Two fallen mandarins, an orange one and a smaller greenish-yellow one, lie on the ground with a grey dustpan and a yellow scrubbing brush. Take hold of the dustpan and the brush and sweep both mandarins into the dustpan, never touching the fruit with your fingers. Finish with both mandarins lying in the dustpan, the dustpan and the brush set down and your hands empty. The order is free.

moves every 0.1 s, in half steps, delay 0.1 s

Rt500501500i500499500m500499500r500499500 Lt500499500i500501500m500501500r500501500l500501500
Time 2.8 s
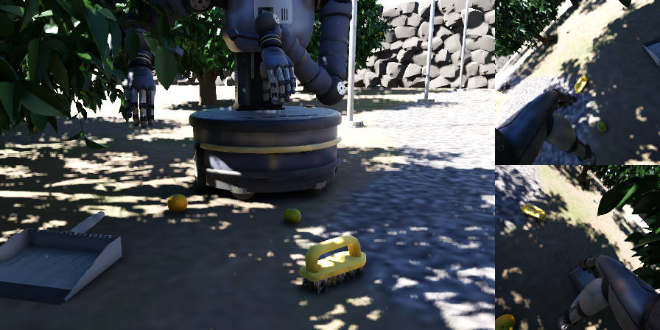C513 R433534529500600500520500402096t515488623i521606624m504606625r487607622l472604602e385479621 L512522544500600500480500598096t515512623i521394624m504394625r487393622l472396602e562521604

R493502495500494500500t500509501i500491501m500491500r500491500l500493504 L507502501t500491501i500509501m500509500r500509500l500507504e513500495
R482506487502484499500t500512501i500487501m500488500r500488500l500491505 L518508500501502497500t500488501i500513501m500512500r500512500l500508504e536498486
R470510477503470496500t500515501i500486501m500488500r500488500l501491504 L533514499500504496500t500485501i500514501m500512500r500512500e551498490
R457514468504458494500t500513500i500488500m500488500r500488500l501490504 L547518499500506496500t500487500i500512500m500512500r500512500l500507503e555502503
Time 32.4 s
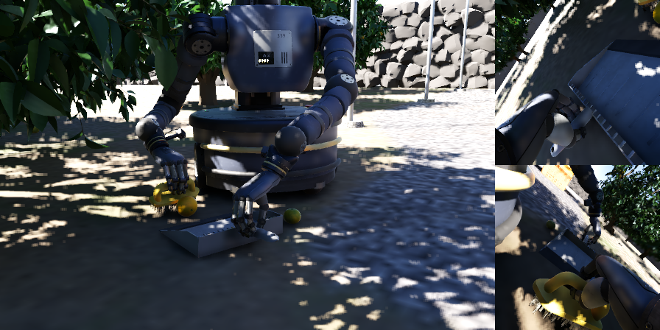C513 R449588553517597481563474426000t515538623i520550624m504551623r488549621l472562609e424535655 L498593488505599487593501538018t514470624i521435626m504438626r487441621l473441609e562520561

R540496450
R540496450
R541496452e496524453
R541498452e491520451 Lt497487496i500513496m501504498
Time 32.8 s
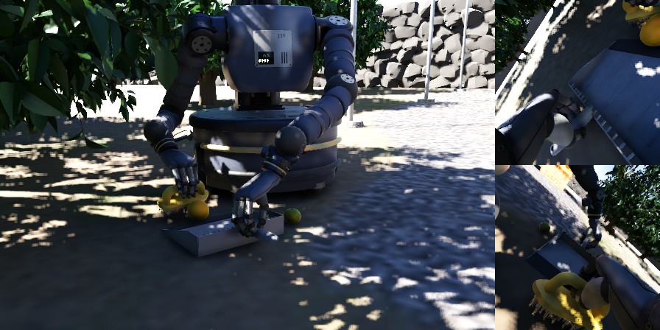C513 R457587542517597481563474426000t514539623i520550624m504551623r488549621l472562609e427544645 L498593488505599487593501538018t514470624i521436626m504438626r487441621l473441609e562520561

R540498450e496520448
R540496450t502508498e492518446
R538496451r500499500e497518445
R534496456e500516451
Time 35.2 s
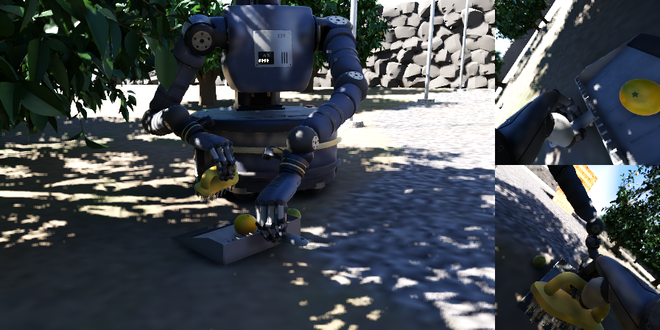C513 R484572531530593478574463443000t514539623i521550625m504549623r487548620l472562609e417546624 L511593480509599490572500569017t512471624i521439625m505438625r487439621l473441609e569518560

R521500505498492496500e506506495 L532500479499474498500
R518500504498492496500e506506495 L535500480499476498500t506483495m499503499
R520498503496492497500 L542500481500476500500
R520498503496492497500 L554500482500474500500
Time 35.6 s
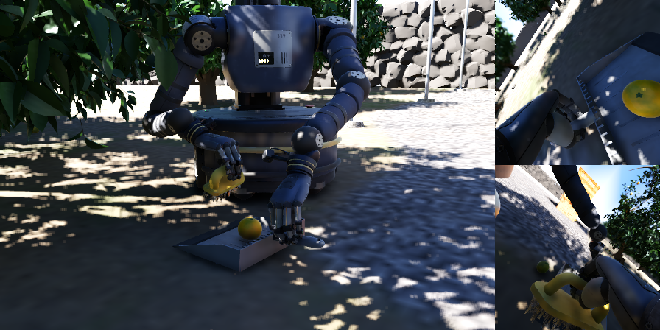C513 R488572532534591478576459449000t514539623i521550625m504549623r487548620l472562609e418547623 L518593475511599491559500581018t514472625i521440624m504439625r487438621l473441609e570518560

R520500503498492496500 L563500483500476500500
R518500504497490495500 L570500487500480500500
R518500504495492496500 L571500490500484500500t502484496r501503499
R519498502496492497500 L573500494500488500500
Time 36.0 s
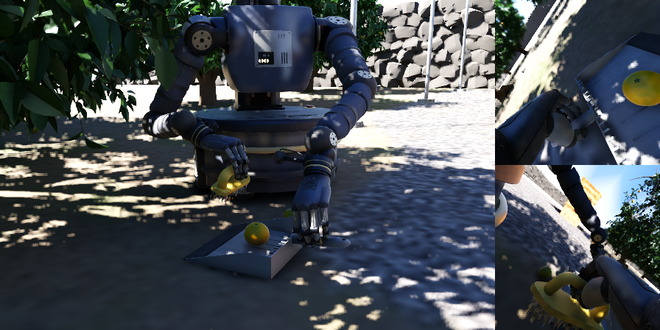C513 R493572533538590478578456455000t514539623i521550625m504549623r487548620l472562609e418547621 L530593472512599493545500589017t517471624i521439625m504438625r487439621l473441609e576518560

R520498503496492497500 L572500497500490500500e547494503
R520500503496492497500 L575500498500492500500t500485496r500502499
R520500503496492497500t502509498i499490496 L575500498500492500500
R520500503498492496500 L572500497502494499500t498486496
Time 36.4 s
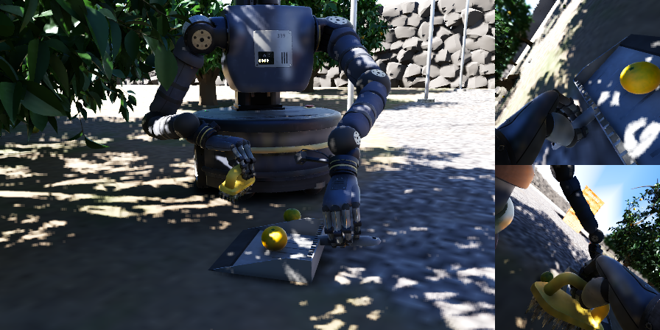C513 R497572533541588478579453461000t514539623i521550625m504549623r487548620l472562609e419548620 L546593471513599494538501593017t518470625i521438625m504438625r488440621l473441609e586517561

R518500504498492496500 L572500497502494499500
R517500503496492497500t502511497m500499500 L575500498500494500500
R520500503496490497500 L574502500500494500500
R520502503497490495500 L574500500500494500500
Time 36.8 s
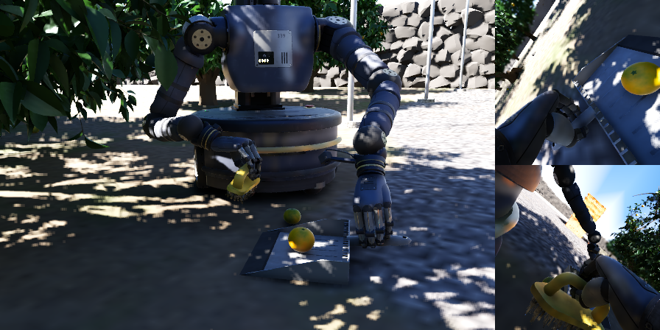C513 R501572534545587478580451467000t515539624i521550625m504549623r487548620l472562609e419549617 L561593470513599495533500594017t518470625i521438625m504439625r488440620l473441609e594517563

R520504503497492495500i499489496r500501501 L572500501500494500500t497486496i500510497
R521508503496492497500m500498499 L574502505500496500500e535492511
R521514501496492497500t502511496i499489495 L573502510500496500500
R519520502498492496500r500499500 L574500514t496486496
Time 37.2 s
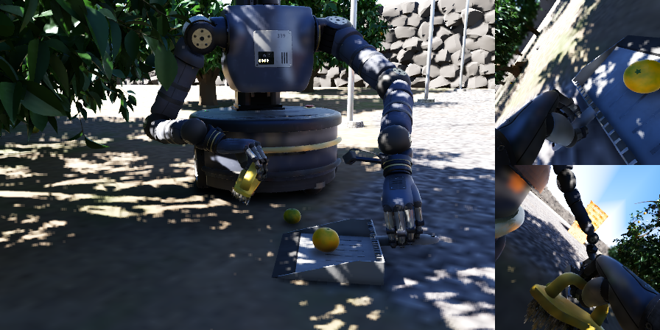C513 R506573535548585479581448473000t514540624i521549625m504549624r487549621l472562609e421550615 L577593470513599496529500596017t518470625i521438625m504439625r488440620l473441609e601516566

R516526501498494496500 L569500521
R513528498497496499500 L566502529
R511530499497496499500 L558502540500504500500t495487496m501503499r500499501
R510530497499496498500 L549502551502508499500
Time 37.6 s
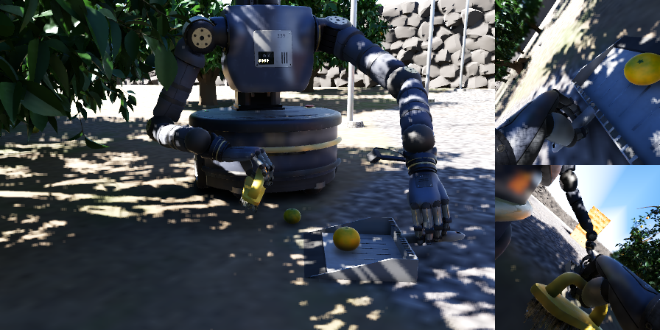C513 R509579535551584480581445478000t514540624i521548625m504548623r487548621l472562609e423551614 L592593474513599496528500596017t518470625i521437625m504439625r488441620l473441609e610515571

R510530497499496498500r500499500 L536502562502508499500
R510530497 L525502570500510500500
R509528500500498500500 L518502574500512500500t494488496i500511497r500501500e559488555
R508524498500498500500t503512497r501498499 L513504574502512499500
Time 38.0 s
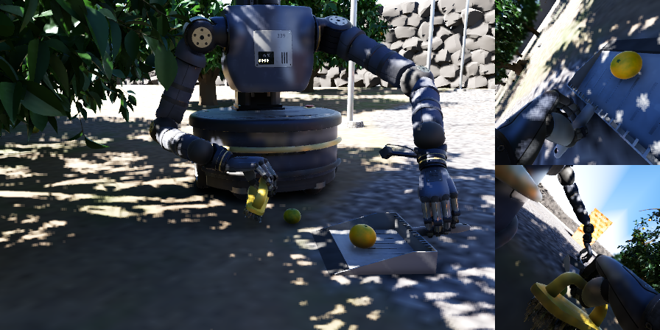C513 R512585534553583481581444481000t514540624i521548625m504548623r487548621l472562609e426553612 L600593486513599495532501595017t518469624i521435626m504439625r488439621l473441609e624515582

R504518500498498501500t503512496 L513504574503512501500
R502508499498498501500 L511504575503512501500
R500502500r500499500 L511504575503512501500t493489496m500502499r500501500
L511504575503512501500
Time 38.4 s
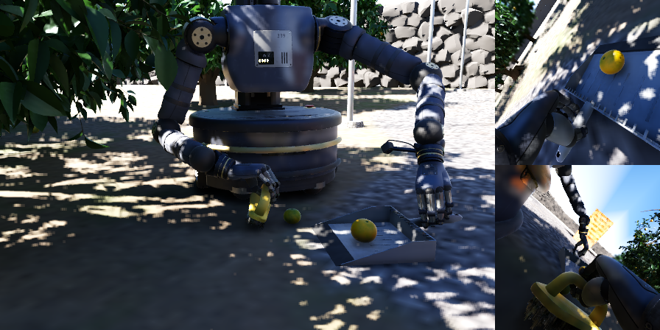C513 R513589534553583481581444482000t514540624i521548625m504548623r488548621l472562609e428553612 L604593501513599494539501592018t518469624i520433626m504439625r488440621l473441609e634512594

L510504569502512499500
L509504556502510499500
L506504538503508501500
Rt503511496
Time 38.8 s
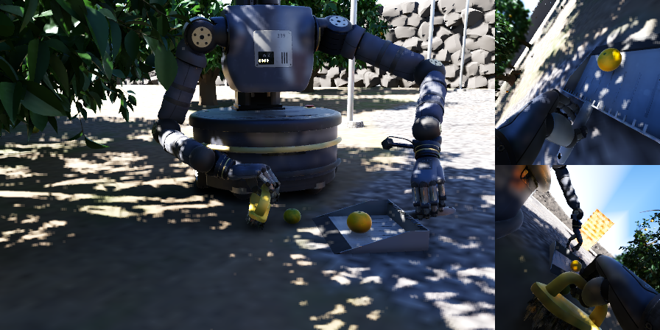C513 R513589534553583481581444483000t514540624i521548625m504548623r488548621l472562609e428553612 L606593515513599493545501589019t518470624i520432626m504439625r488441621l473441609e641509604

Rr500498499 L498504505
hold
hold
R498500501t502506498i499495498m500499500r500499500 L498504501500504500500t493481493i500521493m500503499r500502499
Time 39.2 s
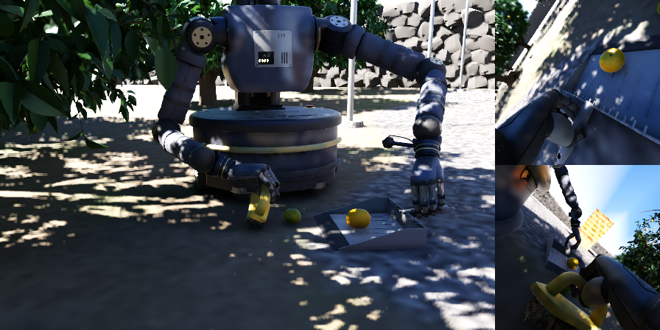C513 R513589534553583481581444483000t514540624i521548625m504548623r488547621l472562609e428553612 L607593517512599493546500589019t518470624i520433626m504439625r488441621l473441609e641508606

R496500500t499500500i500501500m500501500r500501500 Lt493478492i500522492l500501500
R494500501501500502500t500499500i500502500m500502500r500502500l500502500 L498504501500504500500m500504498
R489500501504498507500t500498500i500502500m500503500r500504500l500503500 L498504501502506499500
R484498504506496517500t500496500i500503500m500504500r500505500l500505500 Lt492478492i501520494
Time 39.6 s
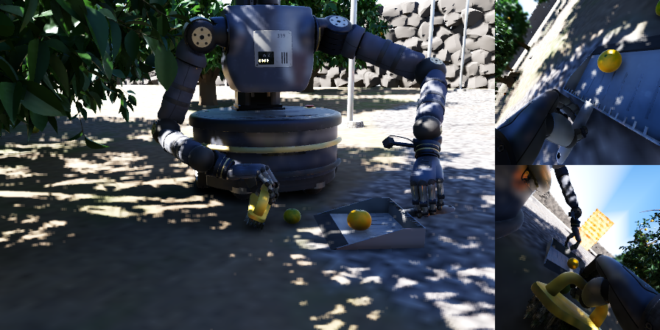C513 R512589534553583481581444483000t514539624i521550625m504549623r488548621l472563609e428553612 L607593517512599493547501588018t517470624i520433626m504440625r488443620l473442609e642508606

R479496502506494526500t501492500i500510500m500510501r501508500l500508500 Lm500503499l500499500
R477498503507492532500t501482500i500517501m500517502r500518501l500513500e478488466 L497504499500506500500
R476500501511492535500t501478499i500519500m500515501r500520501l501512500e484490461
R477502503512492537500t500482499i500513500m500513501l501506500e489492456 L498504501500506500500
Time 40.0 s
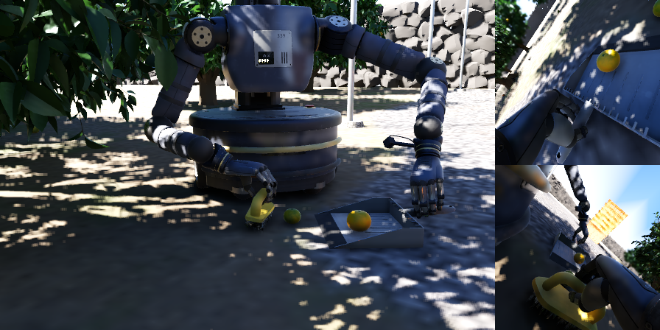C513 R507589535538591487590460484016t515529624i521560625m504560624r488558621l472573609e423551607 L607593517512599493549500587018t517470624i521433626m504440625r488443620l473442609e642508605

R478502500510492537500t500494500r500508500l501500500
R482502500509492531500t500504500l500497500 L498504501502506499500
R485502501506494526500t500507501 Lt491479492l500501500
R489500501505496518500 L496504500502506499500
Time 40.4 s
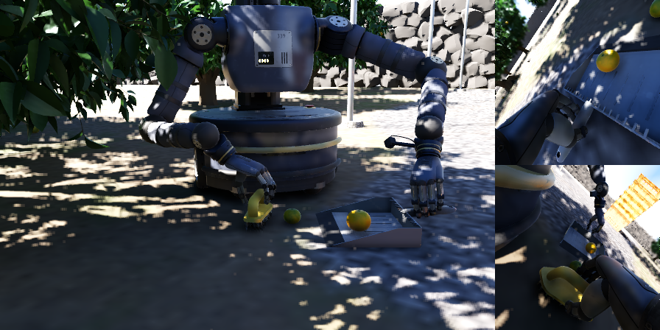C513 R502590535514599496598485487043t515515624i521573625m504572625r488574622l473577609e421549598 L607593517512599492551501586018t517469624i521433626m504440625r488443620l473441609e642508605

R496498500503496510500
R498500501502498504500
Rt500501500 L496504502500504500500
hold
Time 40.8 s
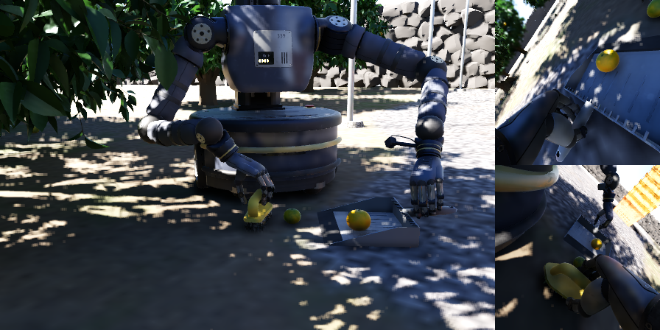C513 R500590536505600499599494489038t515520624i521573625m504573625r488574622l472576609e421549594 L607593517512599492552500586018t516469624i521433626m504440625r488443620l473442609e642507605

hold
R507500501500508500500t500502500i500498500m500499500r500498500l500498500 Lt492479492i500521493l500499500
R513500500500514500500t500504499i500499500r500496500l500496500
R516500501500516500500t500510498i500496499m500497499
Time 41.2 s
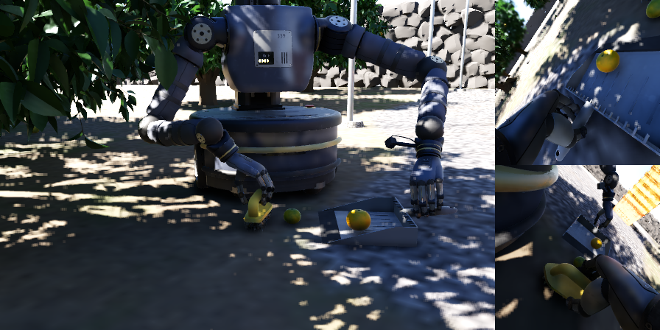C513 R500590536505600499599495487037t515521624i521573625m504573625r488574622l472576609e421549595 L607593517512599492552501585018t516469624i521433626m504439625r488443620l473442609e642507605

R512500501500514500500t500501500i501500500m500499500 Li499520493m501503499l500501500
R507500501t500504500i500498500m500498500
Rt500498501i500499501
Rt500502500i500499500
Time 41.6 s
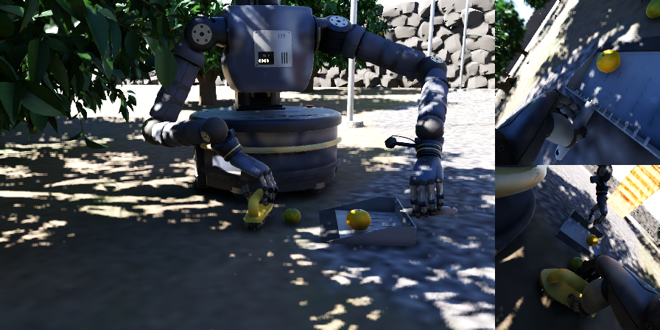C513 R503590536505600499597495478030t515526624i521571625m504571625r488570622l472572609e424551597 L607593517512599492552501585018t516469624i522433626m505439625r488443620l473442609e642507605

Rt500508498i500496499m500497499r500495500l500495500
Rt500503500i500495500m500495500r500494500
Rt500502501i500497501r500494500l500495500
Ri500498501m500496501r500494500l500495500
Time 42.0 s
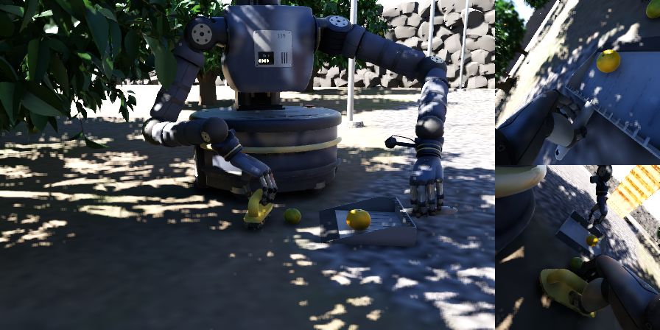C513 R503590536505600499597494478020t515531623i521566625m504566625r488565622l472568609e424551597 L607593517512599492552501585018t516469624i522433626m505439625r488443620l473442609e642507605

Rt500502500i500495500m500495500r500494500l500495500
Rt500504500i500494500m500495500r500494500l501495500
Rt500504500i500494500m500495500r500494500l501501500
Rt500504500i500494500m500495500r500494500
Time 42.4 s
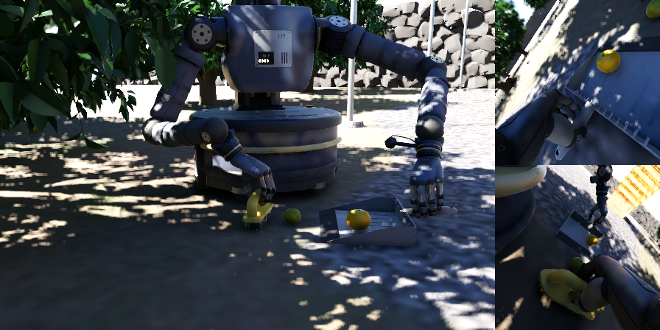C513 R503590536505600499597494478013t515532624i521561626m504560625r488558622l472563609e424551597 L607593517512599492552501585018t516469624i522433626m505439625r488443620l473442609e642507605

Rt500499500i500494500m500495500r500494499l500502500
Ri500499500m500495500
Rm500495500
Rt500505499i500496499m500500499r500497500
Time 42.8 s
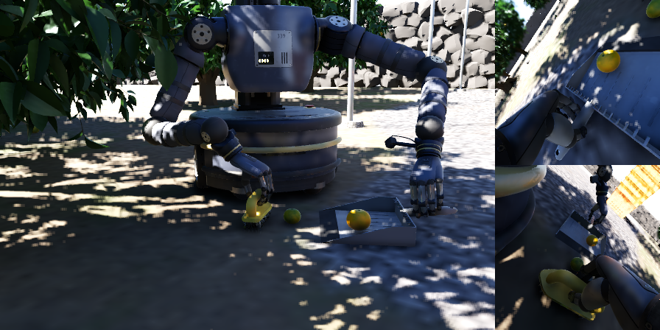C513 R503590536505600499597495478010t515531625i521557626m504554626r488552622l472565609e424551597 L607593517512599492552501585018t516469624i522434626m505439625r488443620l473442609e642507605

Rt501511498i500492498m500500499r500499500l500499500
Rt501516495i499490496m500499498r500498499
Rt501516495i499490496m500497499r501497499
Ri499490496r501497498l500499500
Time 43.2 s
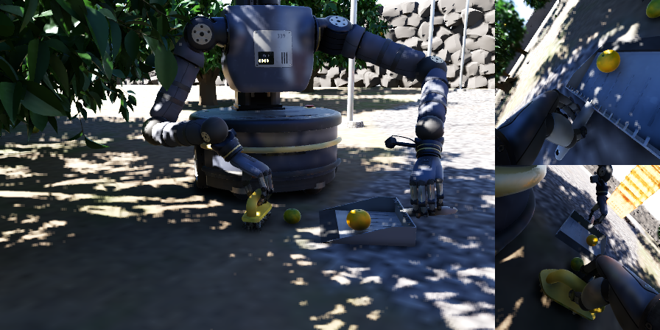C513 R503590536505600499597495478004t515535624i521555625m504553624r487552622l472564609e424551597 L607593517512599492552501585018t516469624i522434626m505439625r488443620l473442609e642507605

Rr501497498
hold
Rr500498499l500499500
R502498499
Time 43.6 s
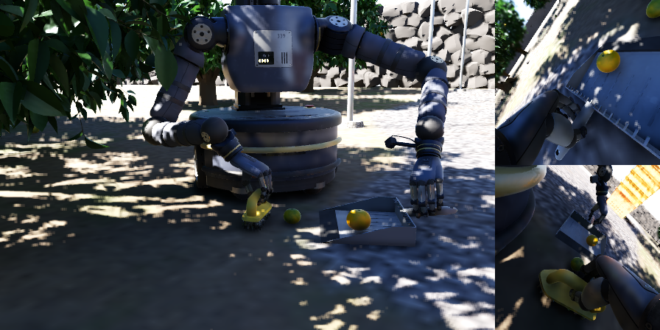C513 R503590536505600499597494478002t515536623i521555625m504551624r488551621l472563609e424551597 L607593517512599492552501585018t516469624i522434626m505439625r488443620l473442609e642507605

R508492498500498500500
R514488497500494500500
R520490494500490500500
R522496491500486500500i499490497l501498500
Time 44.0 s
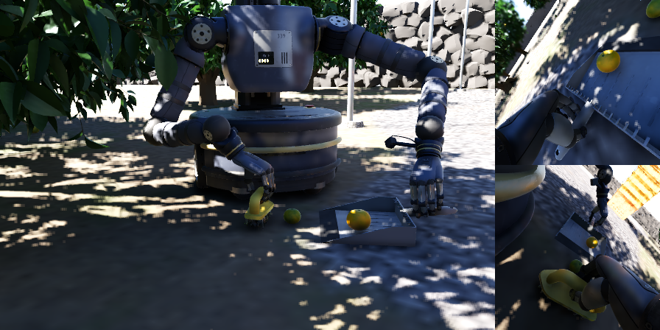C513 R505589535505600499598494481002t515536623i521555625m504551624r488551621l472563609e425551596 L607593517512599492552501585018t516469624i522434626m505439625r488443620l473442609e642507605

R523498488500484500500
R526500489500484500500 Lt493479492i499521492m500503499l500499500
R533498490500486500500
R542498490500490500500
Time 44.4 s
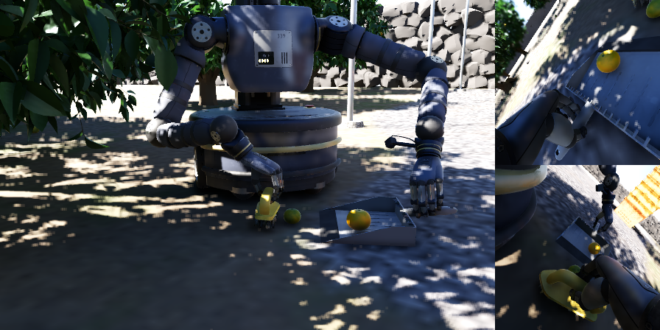C513 R511589533505600500600495492002t515536623i520556626m504551624r488551621l472562610e428551589 L607593517512599492552501585018t516470624i522434626m505439625r488443620l473442609e642507605

R554498491i500488496l500499500
R562498493500498500500
R566496493
R566498493e558508486
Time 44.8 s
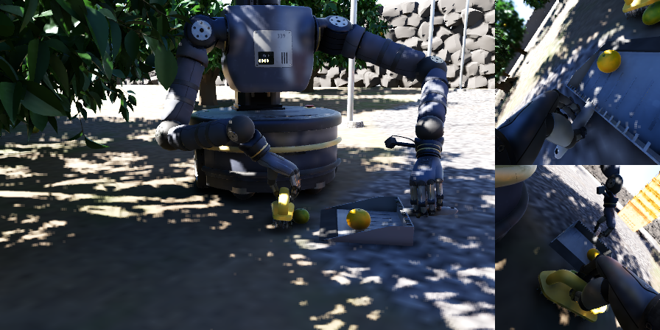C513 R522588531505600500600495496002t515536623i521556626m504551624r488551621l472562610e437552583 L607593517512599492552501585018t515470624i522434626m505439625r488443620l473442609e642507605

R565498496r500499500l500498499
R565496496e545498475 Lt495479493i499521493l500501500
R564496494e535490462
R566498493e532486457
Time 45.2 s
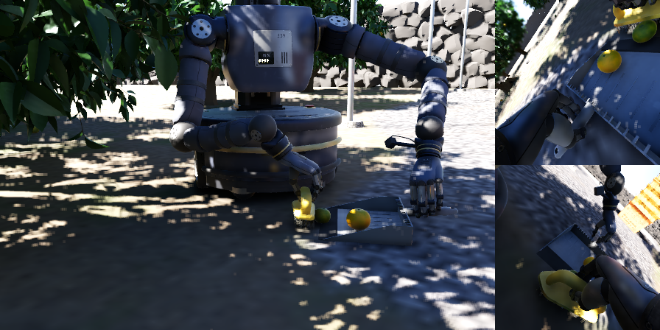C513 R536588530505600500600495496002t515536623i521555626m504551624r488551621l472561609e449553579 L607593517512599492552501585018t514470624i522435626m505439625r488443620l473442609e642507605

R566498493e535484459
R564496494e544488471 Lt496478492l499499500
R564496494e548488475
R564496494e542482467
